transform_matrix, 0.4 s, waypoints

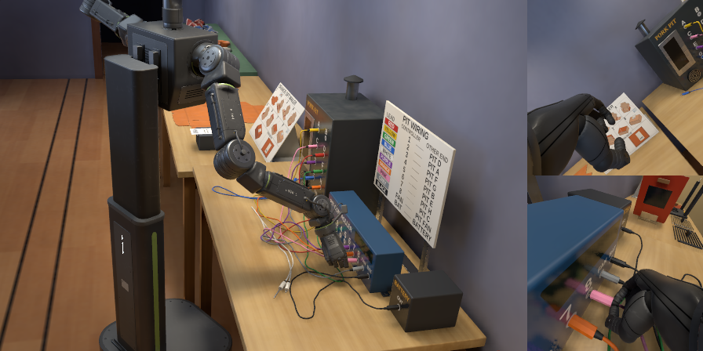R 213 -654 33, 46 -5 -89, -49 -85 -20, 0, tips 15 34 89, 16 42 91, 5 37 53, -8 35 48, -18 34 43. L 400 298 354, 29 -17 -94, -81 47 -34, 13, tips 14 -22 90, 14 -58 92, 5 -37 62, -8 -34 55, -18 -33 50. Base. Camera -1005 -1518 994, 64 65 -42, 73 -68 5
right matrix: 0.740 -0.489 0.462 0.213 -0.528 -0.848 -0.053 -0.654 0.418 -0.205 -0.885 0.033; gripper: 0.000; thumb: 0.015 0.034 0.089; index: 0.016 0.042 0.091; middle: 0.005 0.037 0.053; ring: -0.008 0.035 0.048; little: -0.018 0.034 0.043
left matrix: -0.501 -0.815 0.291 0.400 -0.865 0.472 -0.169 0.298 0.001 -0.337 -0.942 0.354; gripper: 0.013; thumb: 0.014 -0.022 0.090; index: 0.014 -0.058 0.092; middle: 0.005 -0.037 0.062; ring: -0.008 -0.034 0.055; little: -0.018 -0.033 0.050
base: 0.000 0.000 0.000

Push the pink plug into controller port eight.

right matrix: 0.712 -0.475 0.517 0.222 -0.565 -0.825 0.021 -0.657 0.417 -0.307 -0.856 0.035; thumb: 0.017 0.047 0.081; index: 0.019 0.027 0.080; middle: 0.005 0.038 0.053; ring: -0.009 0.036 0.047; little: -0.018 0.035 0.042
left matrix: -0.501 -0.815 0.290 0.399 -0.865 0.472 -0.169 0.299 0.001 -0.336 -0.942 0.354; thumb: 0.014 -0.021 0.090; middle: 0.005 -0.036 0.062
base: 0.000 0.000 -0.001
